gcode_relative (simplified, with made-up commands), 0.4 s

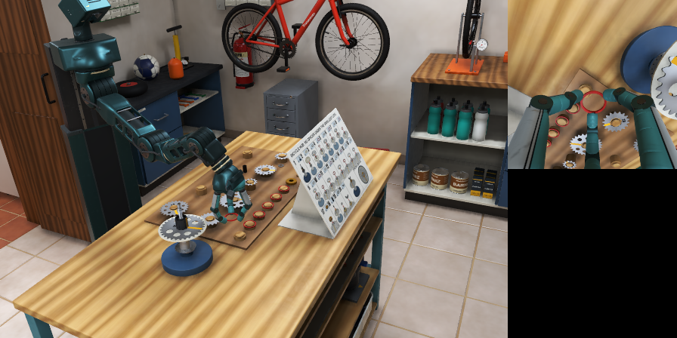R 699 147 109, 0 0 -100, -84 -55 0, 37, tips 0 -25 152, 24 14 152, -23 13 152. Base. Camera 1751 -420 849, -76 47 -45, 56 83 -7

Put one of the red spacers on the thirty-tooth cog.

G91 G1 X7.4 Y-53.7 Z69.9 A0.1 B-0.3 C-4.2 S21.7
